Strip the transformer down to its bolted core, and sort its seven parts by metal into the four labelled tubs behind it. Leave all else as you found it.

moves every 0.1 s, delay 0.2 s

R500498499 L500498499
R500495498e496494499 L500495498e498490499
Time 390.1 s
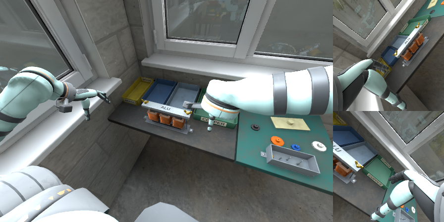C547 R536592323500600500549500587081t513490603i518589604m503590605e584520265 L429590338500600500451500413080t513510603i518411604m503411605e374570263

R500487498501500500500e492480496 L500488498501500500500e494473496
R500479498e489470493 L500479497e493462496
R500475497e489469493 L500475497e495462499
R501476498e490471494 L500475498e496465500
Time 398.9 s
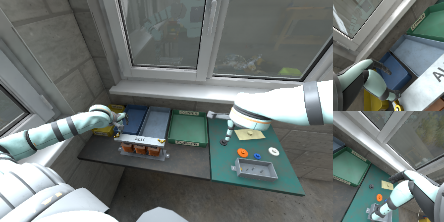C544 R553594323500600500549500587081t513490603i518589604m503590605e590511260 L442634360500600500483500401068t512491604i518433605m503386598e384577287

L500498497t501502500
L499498485t500499500
L498499471
L496499462t499498500
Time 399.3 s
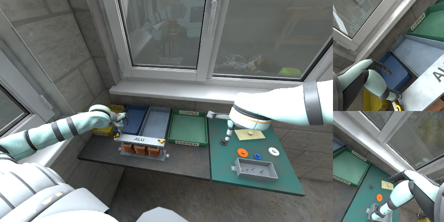C544 R553594323500600500549500587081t513490603i518589604m503590605e590511260 L442634359500600500483500401071t513493605i518433605m503386597e383577286

L492499461
L487498480
L482498503500500500500
L479499506
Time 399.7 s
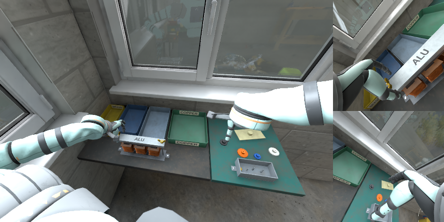C544 R553594323500600500549500587081t513490603i518589604m503590605e590511260 L439634345500600500483500401070t512492605i518433605m503386597e379575275

L477499497
L482499485
L490499476
L504498476
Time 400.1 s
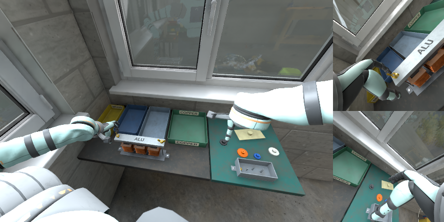C544 R553594323500600500549500587081t513490603i518589604m503590605e590511260 L430634345500600500483500402070t512491605i519432606m503386597e376570270

L516498481
L523498492
L525498504
L517499516
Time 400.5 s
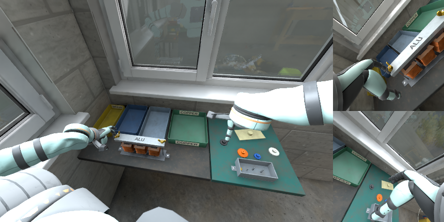C544 R554594323500600500549500587081t513490603i518589604m503590605e590511260 L432634337500600500483500401071t512491605i517430605m503386597e376571263

L506499523
L493499521
L483499515
L478499502
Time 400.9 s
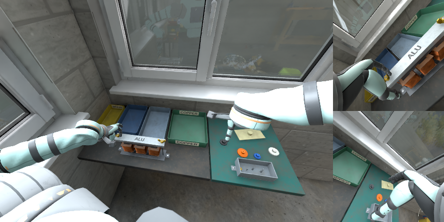C544 R554594323500600500549500587081t513490603i518589604m503590605e590511260 L438633342500600500483500401068t512491605i517436605m503386597e378575272

L477498490
L485498480
L497498474
L510498478
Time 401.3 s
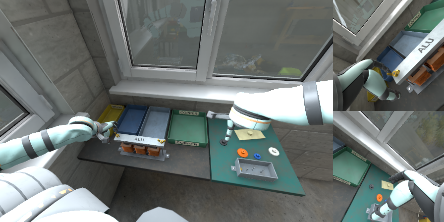C544 R553594323500600500549500587081t513490603i518589604m503590605e590511260 L429634344500600500483500402070t512491605i519431606m503386597e376570268

L520499486
L524498498
L523498510
L513499519
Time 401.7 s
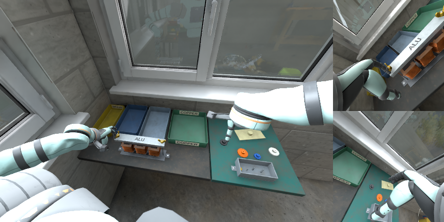C544 R554594323500600500549500587081t513490603i518589604m503590605e590511260 L433634336500600500483500401070t512491605i517430605m503386597e376573263

L501499523
L488499518
L478498510
L477498497e493486487
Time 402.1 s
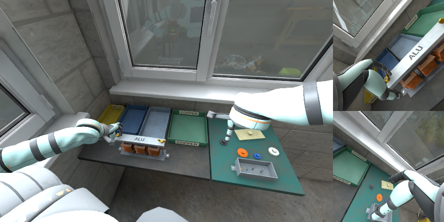C544 R554594323500600500549500587081t513490603i518589604m503590605e590511260 L438633344500600500483500401068t512491605i518436605m503386597e378575273

L480498485e493488480
L491498477e495495478
L503499474
L515499481
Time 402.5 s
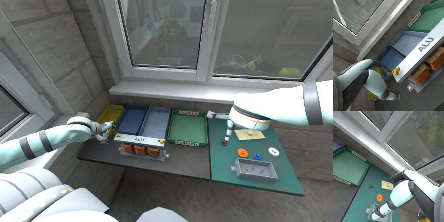C544 R553594323500600500549500587081t513490603i518589604m503590605e590511260 L429633343500600500483500402070t512491605i519431606m503386597e376570267

L523498490
L524498503
L519498515
L507498522
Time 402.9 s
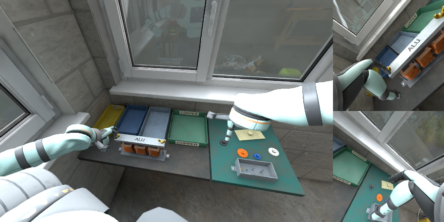C544 R554595323500600500549500587081t513490603i518589604m503590605e590511260 L434634336500600500483500401070t512491605i517432605m503386597e377574264

L495498523
L484499515
L477499504
L478498490
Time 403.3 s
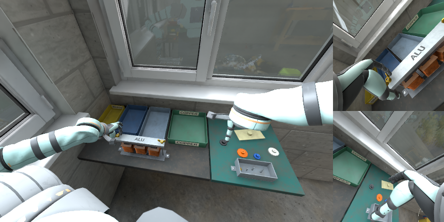C544 R554595323500600500549500587081t513490603i518589604m503590605e590511260 L437633345500600500483500401068t512491605i518436605m503386597e378575273

L483498480
L496498476
L509498476
L519498484
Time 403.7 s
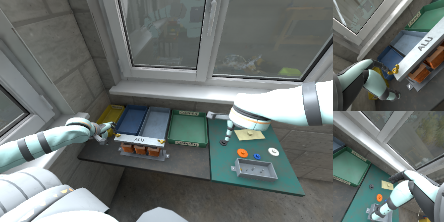C544 R553595323500600500549500587081t513490603i518589604m503590605e590511260 L428633342500600500483500402071t512491605i519430606m503386597e376571266

L524498496
L522499509
L515499518
L502499522
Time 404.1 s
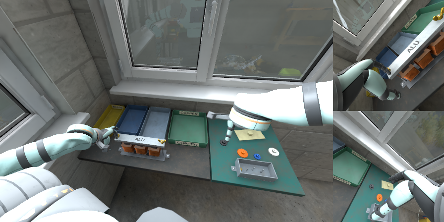C544 R554594323500600500549500587081t513490603i518589604m503590605e590511260 L435633337500600501483501401069t512491605i517433605m503386597e377575265

L489498520
L482498510
L481498498
L486497492
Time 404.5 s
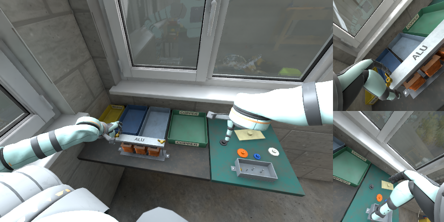C544 R554595323500600500549500587081t513490603i518589604m503590605e590511260 L436633345500600500483500401069t512491605i518434605m503386597e378575272

L492498492
L500499501
L507500511
L513501511
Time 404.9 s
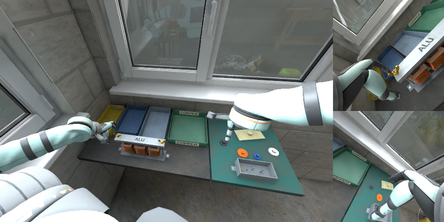C544 R554594323500600500549500587081t513490603i518589604m503590605e590511260 L430633344500600500483500401069t512491605i518433605m503386597e377572268

L517502505
L513501501
hold
hold
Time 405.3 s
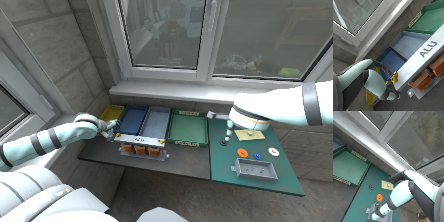C544 R554595323500600500549500587081t513490603i518589604m503590605e590511260 L435635348500600500483500401069t512491605i518433605m503386597e379575274

L500498498
Lt501494500i500504500m500506504
Lt502486500i500511500m500519509
Lm500522510
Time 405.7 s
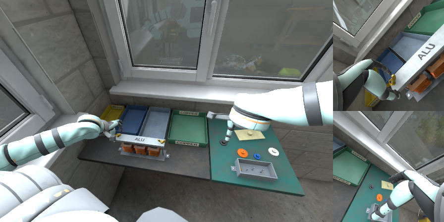C544 R554594323500600500549500587081t513490603i518589604m503590605e590511260 L436635348500600500483500401069t512491605i518433605m503386597e379576275

Lm500523508
Lm499523504
Lm500524502
Lm500523500
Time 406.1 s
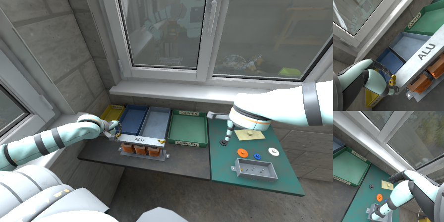C544 R554595323500600500549500587081t513490603i518589604m503590605e590511260 L436635348500600500483500401041t514479605i518444605m503407607e379576275

Lm501523497
hold
Lm500510497
hold
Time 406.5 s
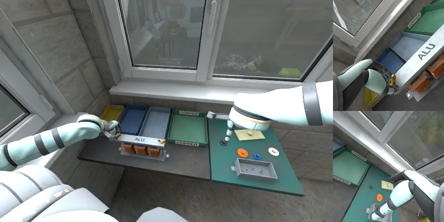C544 R554595323500600500549500587081t513490603i518589604m503590605e590511260 L436635348500600500483500401025t514478605i518444605m503435608e379576275

hold
Lt499495500i500505500m500505500
Lt499494500m500505500
Li500506500m500505500
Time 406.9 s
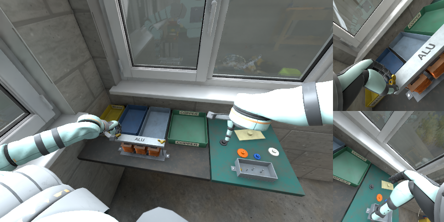C544 R554595323500600500549500587081t513490603i518589604m503590605e590511260 L436635348500600500483500401020t514477605i518444605m503445605e379576275

Lt499494500i500506500m500506500
Lt499499500i500506500m500505500
Lt500499499i500501499m500505500
Lt500494498i500504498m500501499
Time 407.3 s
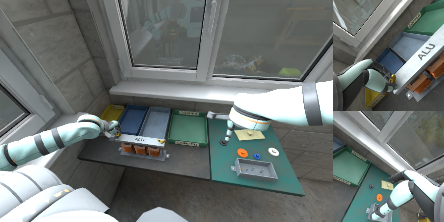C544 R554595323500600500549500587081t513490603i518589604m503590605e590511260 L436635348500600500483500401009t513473605i518450606m503451606e379576275

Lt501488497i500506498m500501499
Lt501484495i499509497m500502498
Lt502484495i499509497m500504498
Lt501489497i499507498m500503499
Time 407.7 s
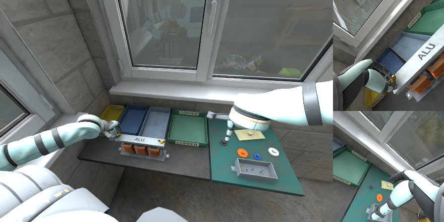C544 R554595323500600500549500587081t513490603i518589604m503590605e590511260 L436635348500600500483500401008t513472605i518451606m503452606e379576275

hold
hold
L500491499m501503498
L499484500500498500500
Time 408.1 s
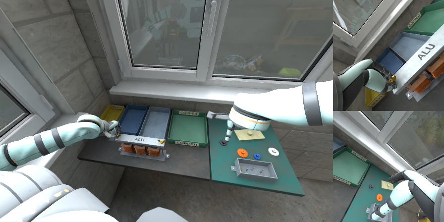C544 R554595323500600500549500587081t513490603i518589604m503590605e590511260 L436635348500600500483500401007t513471605i518452606m503452605e379576275

L495481506500494500500
L489482514500489500500
L480489526500486500500
L473497536501485500500
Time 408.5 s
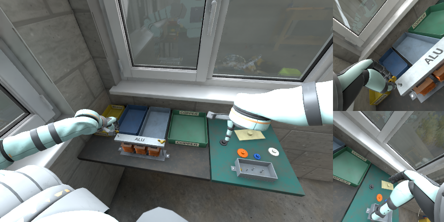C544 R554595323500600500549500587081t513490603i518589604m503590605e590511260 L434629351500600500489500401006t513471605i518452606m504452605e378573276

L471501540501485500500
L470502540500484501500t501488496i499508497m500504498
L470501539500484501500t502486495i499509496m500505498
L470501539501485501500
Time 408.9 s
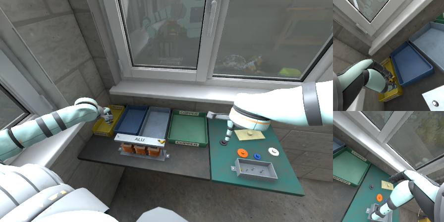C544 R554595323500600500549500587081t513490603i518589604m503590605e590511260 L422628367501600500513500401006t513471605i518452606m504452605e381573282

L470503539501485501500
L471506538501485500500
L474512534501484500500
L479520529501483501500
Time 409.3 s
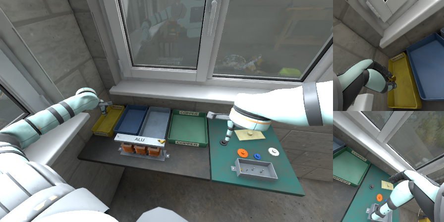C544 R554595323500600500549500587081t513490603i518589604m503590605e590511260 L409630385501600499536499407006t513470605i518452605m503452605e387576293

L486528519501483501500
L494534508501483501500
L498541502501485501500
L500545499501489501500
